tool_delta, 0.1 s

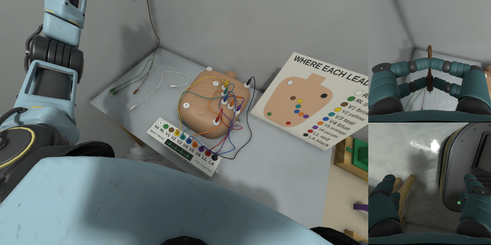R 240 930 -259, -1 100 -5, -96 0 28, 112, tips 19 -66 131, 19 66 131, -19 66 131, -19 -66 131. L -171 180 671, 28 67 69, 93 0 -37, 0, tips 19 5 108, 19 -6 108, -19 -10 107, -19 11 107. Base. Head 20 62. Camera 1359, 0 88 47, 100 0 0

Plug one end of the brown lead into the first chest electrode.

Rt500500500i500500500m500500500r500500500 L577501461501527500500t500491493i500514489m500513490r500487490 B500500500 E499500
